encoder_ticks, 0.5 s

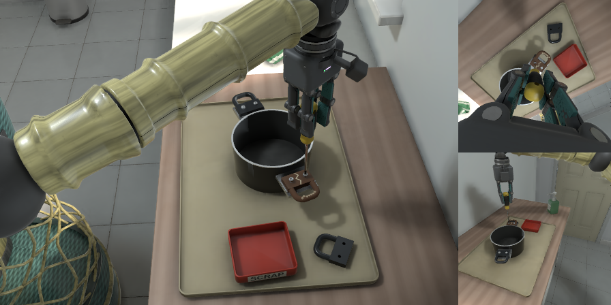R joints 119 21 75 71 116 95 -93, 859 -45 236, 1 0 -100, -64 -77 -1, 27. Torso joints 434. Camera 845 -688 836, -13 67 -73, 99 14 -5
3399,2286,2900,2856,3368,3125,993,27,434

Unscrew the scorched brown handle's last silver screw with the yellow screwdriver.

3368,2294,2952,2855,3330,3153,534,17,434
